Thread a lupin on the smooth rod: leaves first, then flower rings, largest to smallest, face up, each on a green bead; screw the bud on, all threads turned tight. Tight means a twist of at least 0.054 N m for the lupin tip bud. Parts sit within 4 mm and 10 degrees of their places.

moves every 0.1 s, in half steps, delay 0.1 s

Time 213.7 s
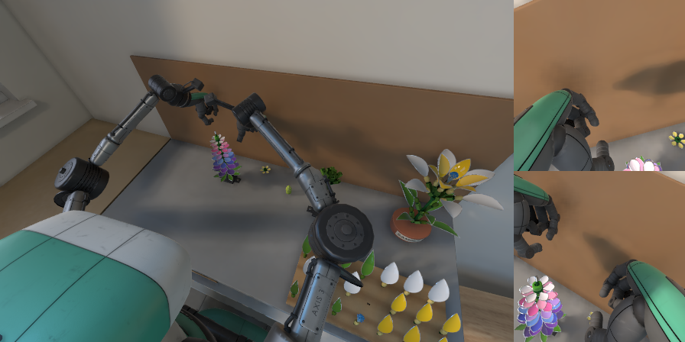C550 R481625392470595509527500596012t517528606i517566608m506543574r490540566l479539559e530600289 L452626419528596495482500402012t518472607i517434607m507456574r490459566l479461560e374611348

R600472462 L583546468501466504500
R602472460 L581564467501468504500
R601474459 L578574469501470504500
R601474459e545498450 L574582473498470504500e570518500
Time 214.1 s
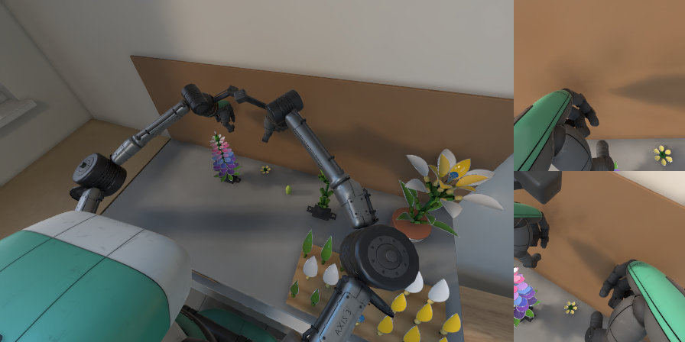C550 R499620385470595509527500596012t517528606i517566608m506543574r490540566l479539559e539601282 L467633414526596501502500400012t518472607i517434607m507456574r490459566l479461560e383613349

R599474460e539496450 L566588477500472503500e567520497
R596474463e533500455 L559594480500472500500
R583478466e527502460 L551600484500472497500
R564484474 L545602486501472494500
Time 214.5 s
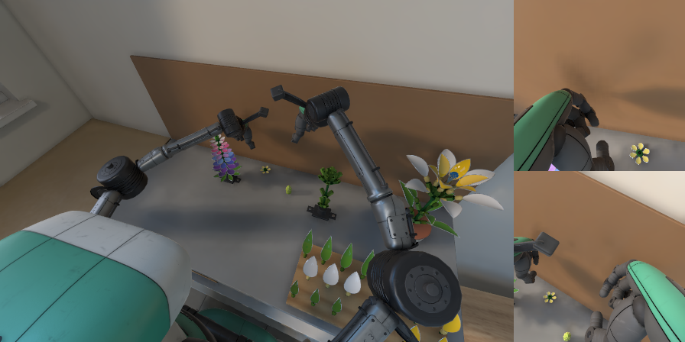C550 R521615375470595508527500596012t517528606i517566608m506543574r490540566l479539559e549601270 L482653409524597506525500403012t518472607i517434607m507456574r490459566l479461560e400620348

R540488485 L542602489502474493500
R518496493 L539602491503474495500
L533590496503478495500
L526568497502484496500
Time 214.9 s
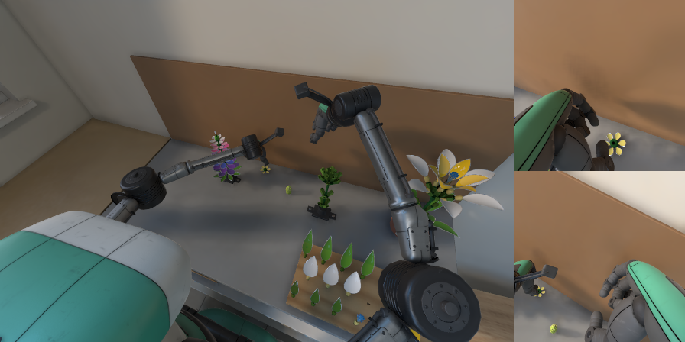C550 R529613373470595508527500596012t517528606i517566608m506543574r490540566l479539559e550601268 L490672407526596511540500408012t518472607i517434607m507456574r490459566l479461560e409627345

L516540500503490497500
L507518499
hold
hold
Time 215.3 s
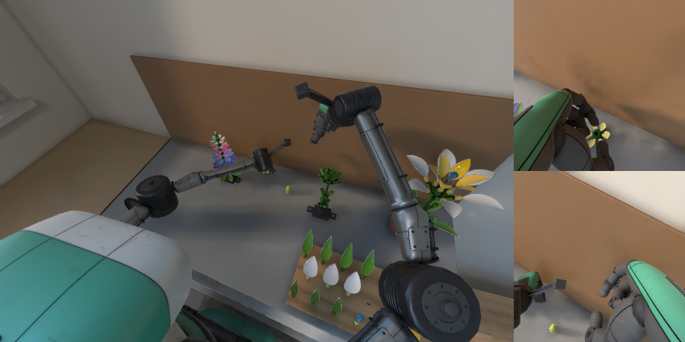C550 R529613373470595508527500596012t517528606i517566608m506543574r490540566l479539559e550601268 L494682407527595515548500412012t518472607i517434607m507456574r490459566l479461560e416631341

L489510506
L480524514
L476532517e485506504
L480532516
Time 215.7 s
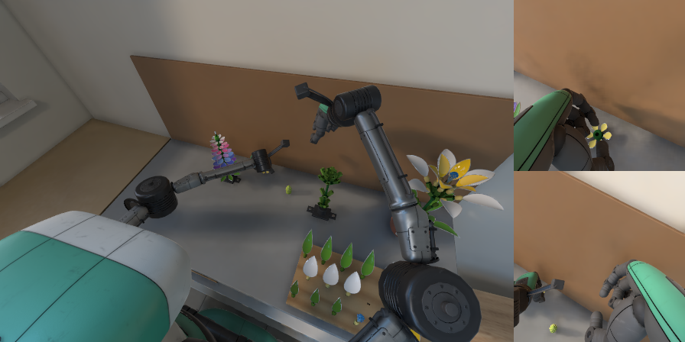C550 R529613372470595508527500596012t517528606i517566608m506543574r490540566l479539559e550601268 L492684408527595515547501412012t518472607i517434607m507456574r490459566l479461560e414632342

L488526510
L493522504
R500498500
L500502500
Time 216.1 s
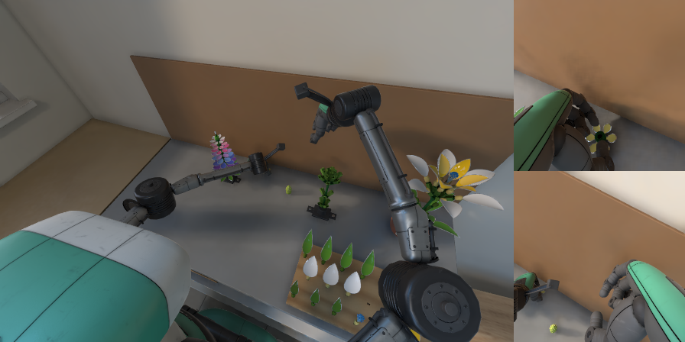C550 R528613373470595508527500596012t517528606i517566608m506543574r490540566l479539559e550601268 L489690411527595515547500412012t518472607i517434607m507456574r490459566l479461560e413634342

hold
Lt500495500i501505501
hold
Li501505500
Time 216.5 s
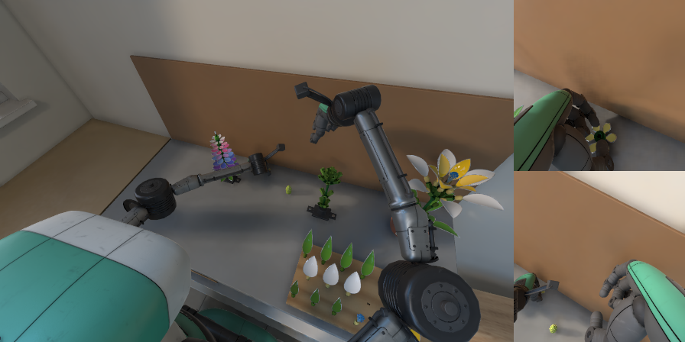C550 R528613373470595508527500596012t517528606i517566608m506543574r490540566l479539559e550601268 L489690411527595515547501412008t518470607i518437608m507456574r490459566l479461560e413634342

Lt500498500i500506500
Li500506500
Lt500502499i500501499
Lt500498498i501502497m500500499l500500499
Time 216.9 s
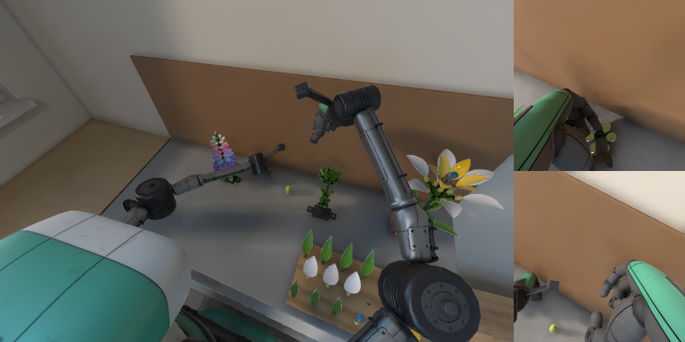C550 R528613373470595508527500596012t517528606i517566608m506543574r490540566l479539559e550601268 L489690411527595515547501412005t518468607i518442609m507456574r490459566l479461560e413634342

Lt500495497i501505496m500500497r500500497l500500497
Lt501493497i501506497
Lm500500497r500500497l501500497
Lt500495498m500500497r500500497l501499498
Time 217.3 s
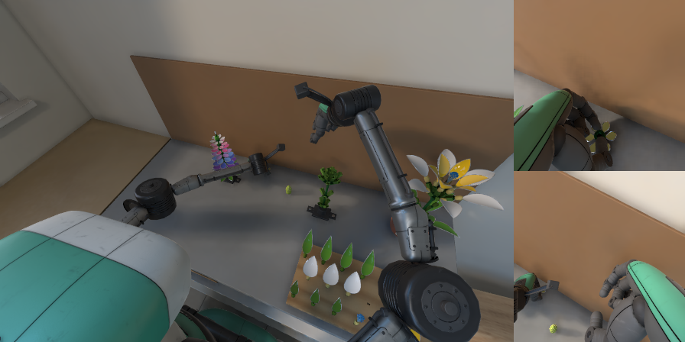C550 R528613373470595508527500596012t517528606i517566608m506543574r490540566l479539559e550601268 L489690411527595515547500412004t518467606i518441608m507456571r490459563l479461557e413634342

Lm500500497l501499498
Lm500500497r500500497l500500498
Lt499495497m500500497l500500498
Li501507497m500500497r500499497l500500498
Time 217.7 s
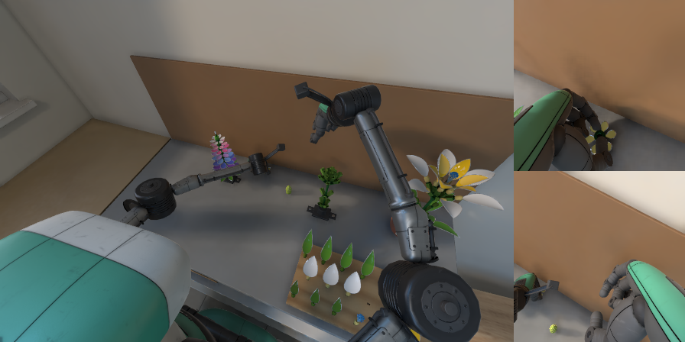C550 R528613373470595508527500596012t517528606i517566608m506543574r490540566l479539559e550601268 L489690411527595515547500412004t518467607i518442608m507456567r490459560l479460554e413634342

L500496500t499494497m500500497l500499498
L499478498m500500497r500499498l500499498
L496452495499502498500m500499498r499499498
L491422492499504498500l500499499
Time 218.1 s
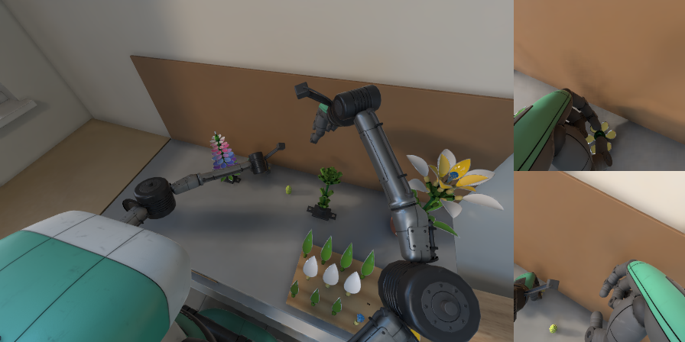C550 R529613373470595508527500596012t517528606i517566608m506543574r490540566l479539559e550601268 L489688410527595515547500412003t518467607i518441608m507456563r490458557l479459552e413634342

L485404491498508501500r499499499
L482394494500510500500t500493496i502508495e462454520
L480392498500512500500e463450518
L478392502500514500500
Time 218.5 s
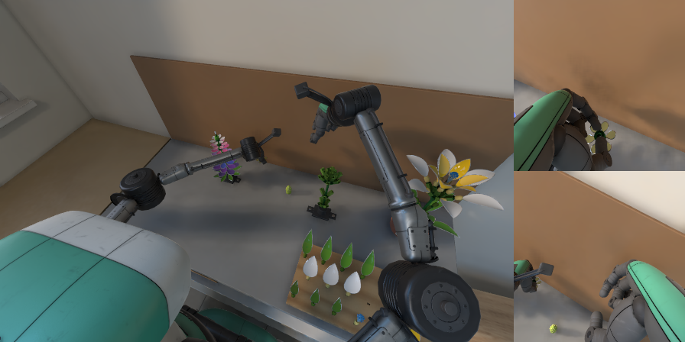C550 R528613373470595508527500596012t517528606i517566608m506543574r490540566l479539559e550601268 L486666409529595513542500409004t518467607i519442608m507455563r489457556l478458551e404624346

L477392506498514501500r500499500
L469394507498514501500
L460396505500514500500
L446402500500512500500e445460506
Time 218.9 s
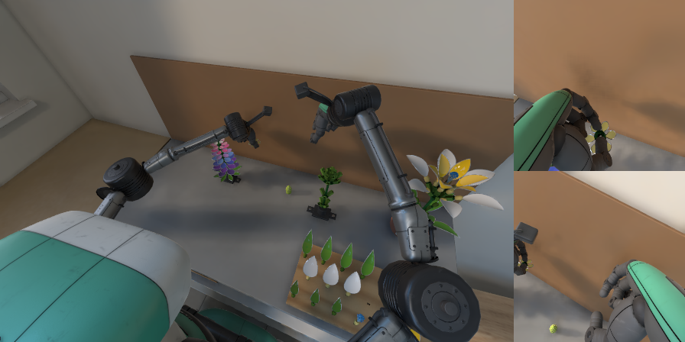C550 R529613373470595508527500596012t517528606i517566608m506543574r490540566l479539559e550601268 L480644410529595510532500405004t518467607i519442608m507455563r490457556l478458551e397616348

L438408497500510500500e441462504
L430416490500510500500e433470501
L422426484499508498500
L414442477499508498500
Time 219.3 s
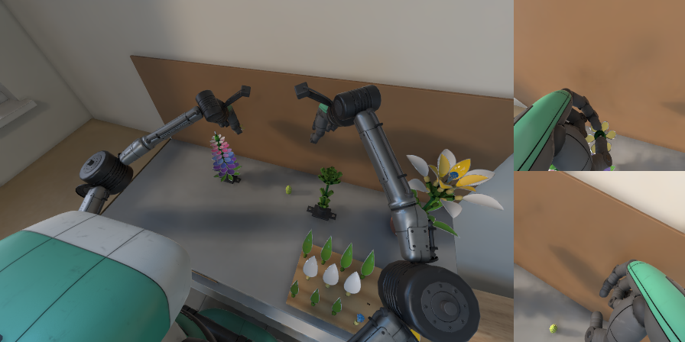C550 R528613373470595508527500596012t517528606i517566608m506543574r490540566l479539559e550601268 L468629409530595509526500404004t518467607i519442608m507455563r490457556l478458551e387611349

L413458476498506501500
L427482477498504501500
L450500484
L475510492
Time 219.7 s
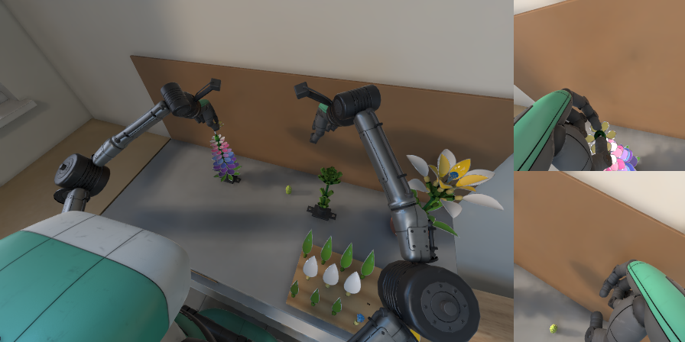C550 R528613373470595508527500596012t517528606i517566608m506543574r490540566l479539559e550601268 L451622404531595507523500403004t518467607i519442608m507455563r490457556l478458551e370610347

L492504496
hold
hold
hold
L500508500
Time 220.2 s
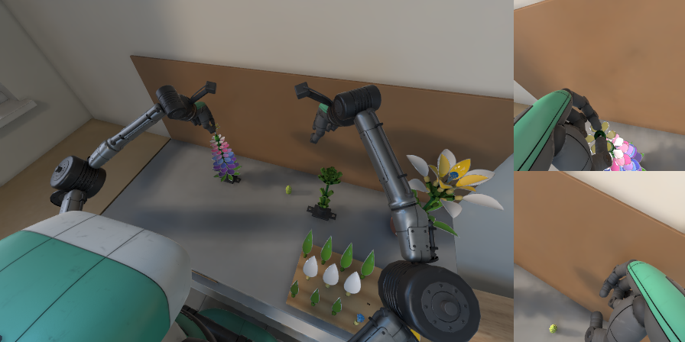C550 R528613373470595508527500596012t517528606i517566608m506543574r490540566l479539559e550601268 L450623403530595507523500403004t518467607i519442608m507455563r490457556l478458551e369611346

L501514502
L500520500
L500518500
L499518498
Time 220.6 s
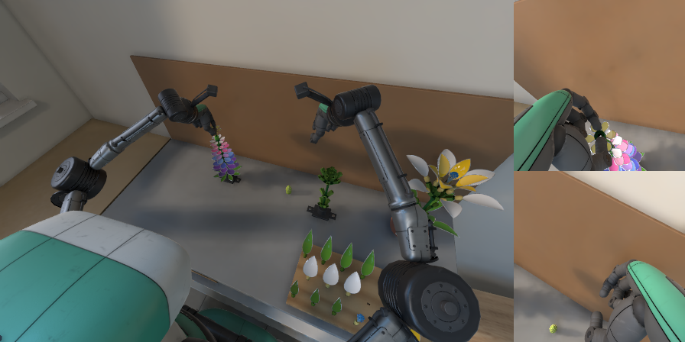C550 R528613373470595508527500596012t517528606i517566608m506543574r490540566l479539559e550601268 L450626403530595507523500403004t518467606i519442608m507455563r490457556l478458551e368612346

L500524500
L501522502e493502498
L500518500
L498510501
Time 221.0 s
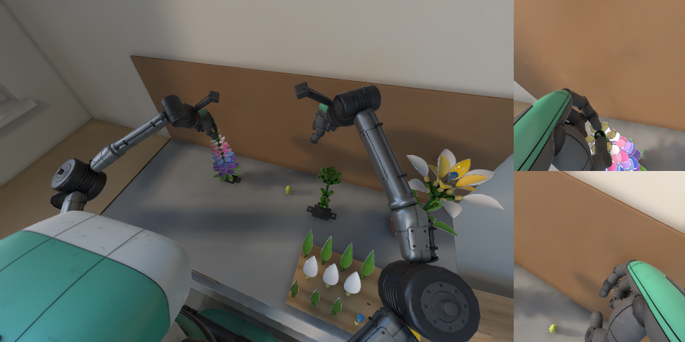C550 R528613373470595508527500596012t517528606i517566608m506543574r490540566l479539559e550601268 L451630403530595507523500403004t518467606i519442608m507455563r490457556l478458551e367613346

hold
hold
hold
Lt500496498i500504498
Lt499500500i500501500
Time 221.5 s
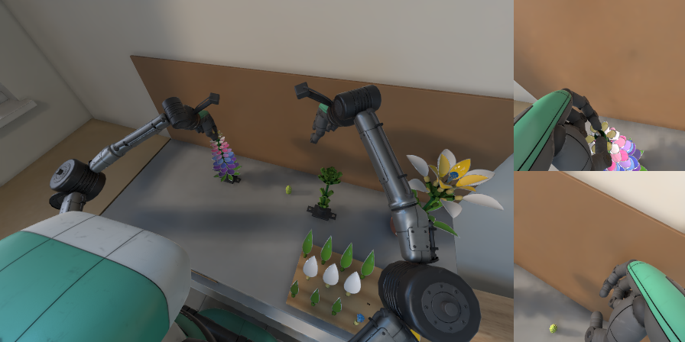C550 R528613373470595508527500596012t517528606i517566608m506543574r490540566l479539559e550601268 L451631403530595507523500403004t518467607i519442608m507455563r490457556l478458551e367614346

Lt500501500i500499500
Lt500502500i500498500
Lt500503500i500497500
Lt500504501i500496500
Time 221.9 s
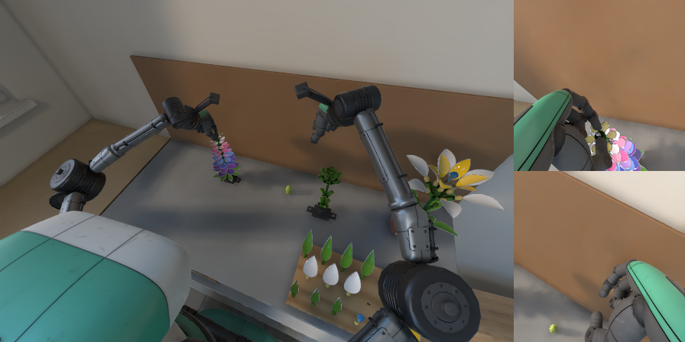C550 R528613373470595508527500596012t517528606i517566608m506543574r490540566l479539559e550601268 L450631403530595507523500403005t518468607i519441608m507455563r490457556l478458551e367614346

Lt500504500i499494500m500501504r500502503l501502502
L500498497t500501500i499496500m500501506r500501503l500501503
Lt500500499m500500506r500502507l501502506
Lm499500506l500501504
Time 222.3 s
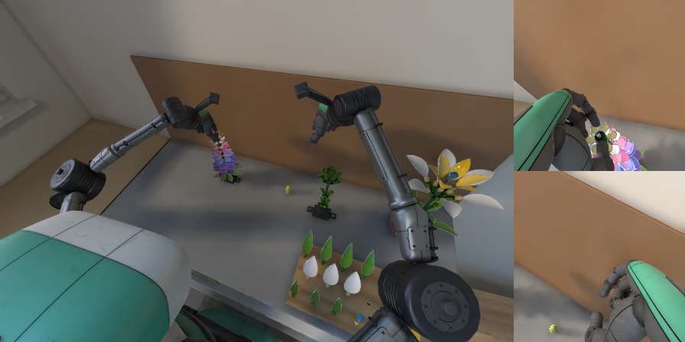C550 R528613373470595508527500596012t517528606i517566608m506543574r490540566l479539559e550601268 L450631403530595507523500403012t518472607i518435608m507456566r490458558l478459553e367614346

L493492498m499501505r500500504
L483482496m500501504r500500502l500500502
L479472494500504500500r500500502
L482468494500506500500
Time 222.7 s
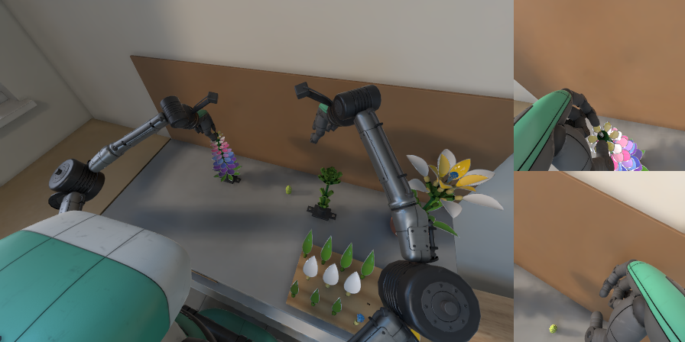C550 R529613373470595508527500596012t517528606i517566608m506543574r490540566l479539559e550601268 L449629403530595507523500403011t518472606i518435608m506457573r490459564l478461557e366613346

L506470495500512500500l501500501
L543474496500518500500r500501501
L577484493500524500500
L596496488500526500500
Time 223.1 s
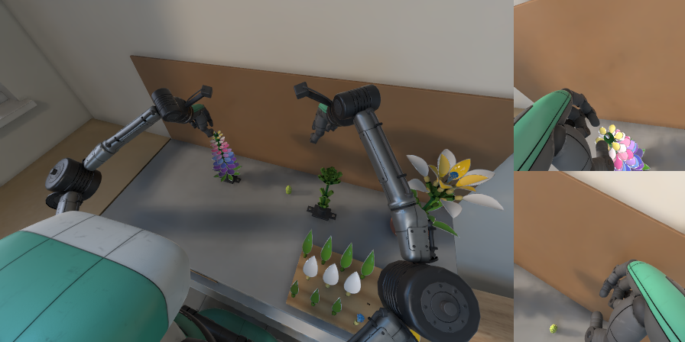C550 R528613373470595508527500596012t517528606i517566608m506543574r490540566l479539559e550601268 L450624402531595504515500401011t518472606i518435608m506457574r490459566l479461559e367611346

L604508485500528500500e564494512
L600512483502526499500
L585512484502522499500
L565510488502516499500
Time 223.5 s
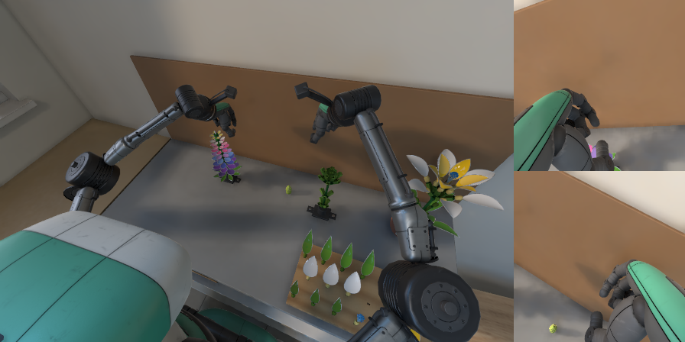C550 R529613373470595508527500596012t517528606i517566608m506543574r490540566l479539559e550601268 L470624399531595498496499400011t518472606i518435608m506457574r490460566l479461559e380610348

L541506493502510499500
L517502496
hold
L500500500500500500500
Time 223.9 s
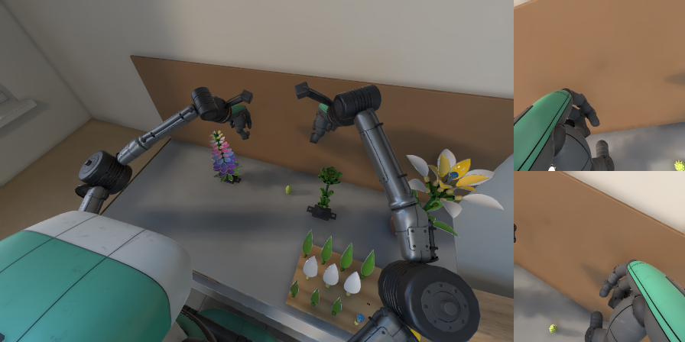C550 R529613373470595508527500596012t517528606i517566608m506543574r490540566l479539559e550601268 L480626397531595496488500401011t518472606i518435608m506457574r490460566l479461559e387611349

hold
hold
L499498498
Lt500503505i498496506
Lt500513514i497484515
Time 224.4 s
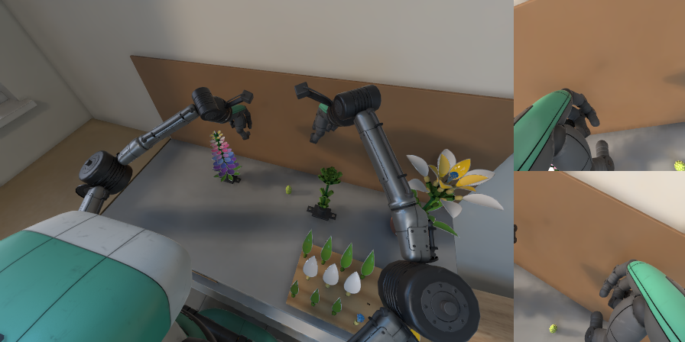C550 R528613373470595508527500596012t517528606i517566608m506543574r490540566l479539559e550601268 L480626397530595496488500401011t518472606i518434608m506457574r490460566l479461559e387611349

Lt501525517i497469515
Lt499529512i500467508
Lt499527503i501479501
Lt497516499i501491499
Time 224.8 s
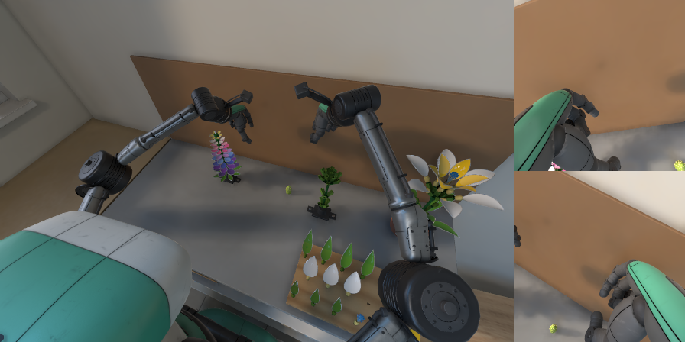C550 R528613373470595508527500596012t517528606i517566608m506543574r490540566l479539559e550601268 L480626397531595496488500401051t518496624i514403625m506457574r490460566l479461559e387611349

hold
hold
L505508496500504500500t500497501i500502501
L512518493500508503500t500491501i500508502
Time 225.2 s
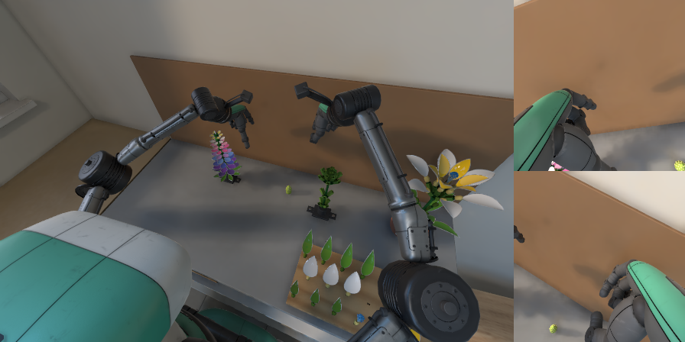C550 R528613373470595508527500596012t517528606i517566608m506543574r490540566l479539559e550601268 L480626397531595496488500401071t515512623i515394624m506457574r490460566l479461559e387611349

L517524489501508504500t500489501i500511502
L520524486501510504500t500488500i500512500
L522530482502512506500t500489500
L526538481501514507500t500488500
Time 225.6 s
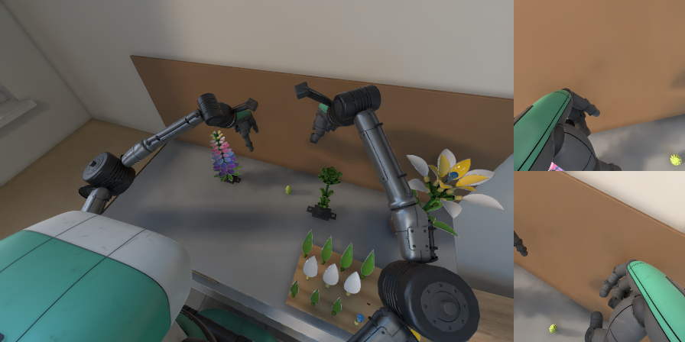C550 R528613373470595508527500596012t517528606i517566608m506543574r490540566l479539559e550601268 L484631395528596495481500402050t515498624i515410627m506457574r490460566l479461559e388613349

L529544479502516509500t500487500i500505499
L531544477502516509500t500488500i500511500
L531542477504516507500t500490500i500513500e517508499
L529542479502516506500t500492500i500512500e517508499
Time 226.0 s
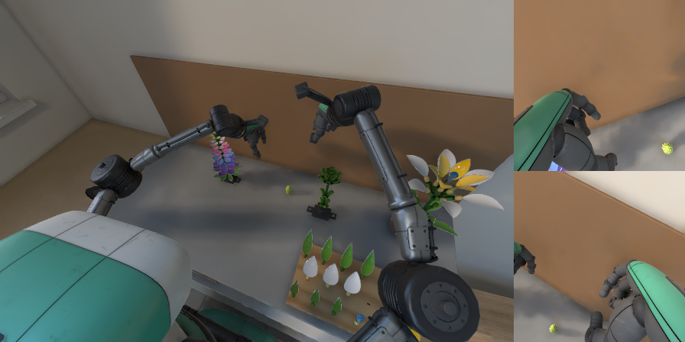C550 R528613373470595508527500596012t517528606i517566608m506543574r490540566l479539559e550601268 L489640391521598493471500404031t515483625i515418625m506457574r490460566l479461559e392615349

L529542479502516506500t500500499i500502500e519510498
L529546479504516507500t500495499i500506499m500500498r500499498l500500499
L531544477504516507500t500499500i500504500m500500501r500499500l500500501
L531544477504516507500t500498500i500504500m499500500l500501500
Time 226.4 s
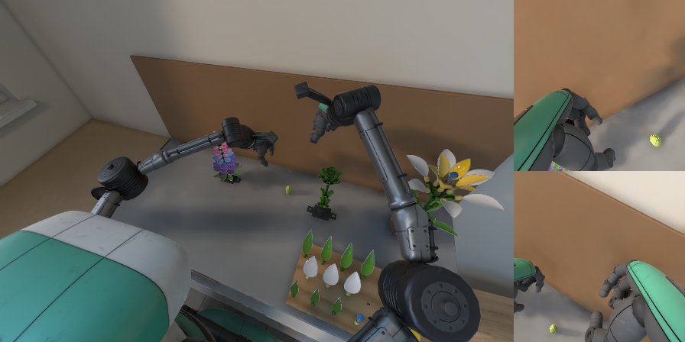C550 R528613373470595508527500596012t517528606i517566608m506543574r490540566l479539559e550601268 L495649386515599494460500408021t515478624i515427625m506457573r490460565l479461559e396617348

L529544479504516507500t500501501i500500501m500500501r500500501l500500501
L529544479505514506500t500497500i500502500
L529544479505514506500t500491498i500508498m500500498r500500498l500499498
L529542479505516506500t499500500i499500500m500500501r500501500l501500500
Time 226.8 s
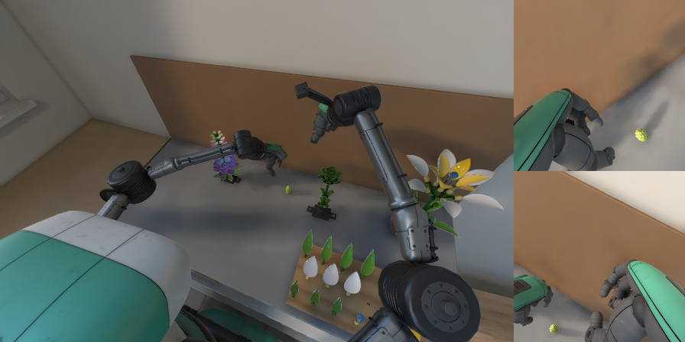C550 R528613373470595508527500596012t517528606i517566608m506543574r490540566l479539559e550601268 L502659382509600495450500414015t515474624i516432625m506457573r490459566l478461559e402622347

L529542479504516505500t500503501
L529544479504516505500t500505501r500500501
L529542479505514506500i500499500e525508493
L526540481505514506500
